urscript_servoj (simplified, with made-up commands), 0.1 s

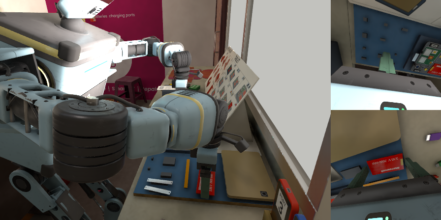R joints 113 35 -102 96 -92 78 -114, 516 -173 34, 0 0 -100, -9 -100 0, 104. L joints 110 66 -93 123 -95 86 -123, 408 301 76, 0 0 -100, -1 -100 0, 0. Torso joints 435. Base. Camera 491 -656 460, -16 90 -40, 99 15 -4
right: servoj([1.9697, 0.6123, -1.7884, 1.6677, -1.6004, 1.3536, -1.9945])
right: rq_move(14)
left: servoj([1.9253, 1.1468, -1.6251, 2.1490, -1.6496, 1.4984, -2.1407])
left: rq_move(255)
set_torso([0.435])
set_base([0.000, 0.000, 0.0000])

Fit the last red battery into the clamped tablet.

right: rq_move(58)
set_base([0.000, 0.000, 0.0003])
